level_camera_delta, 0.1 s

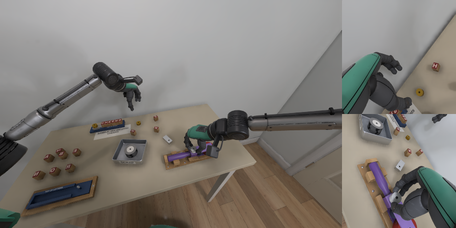R 85 423 268, -1 100 -1, -76 1 65, 18, tips 14 28 124, 23 62 125, 6 62 124, -10 43 56, -22 42 51. L -192 337 478, -1 100 0, -15 0 -99, 63, tips 15 -8 125, 24 -85 125, 6 -86 126, -10 -40 66, -21 -39 59. Base. Camera 490, -1 65 76, 100 2 0

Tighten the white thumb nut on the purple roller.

R500502498500535499485t503511497i499494498m500495498r500500500l500500499 L500500500t500500500i500500500m500500500r500500500l500500500 B500500500
